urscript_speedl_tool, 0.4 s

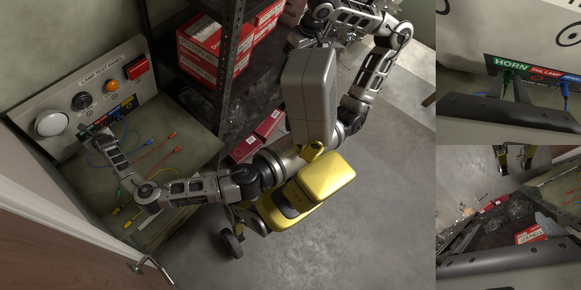R 309 675 691, -3 100 0, -84 -2 -54, 110. L -463 1023 559, -56 64 52, 68 0 73, 23. Base. Camera 1094, 6 89 46, 100 -7 0

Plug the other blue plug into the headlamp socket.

speedl(in_tool([0.000, 0.000, 0.000, 0.00, 0.00, 0.00]), a=5) # right
rq_move(0) # right
speedl(in_tool([0.008, 0.071, -0.162, -0.20, -0.17, 0.24]), a=5) # left
rq_move(190) # left
set_base([0.000, 0.000, 0.000])
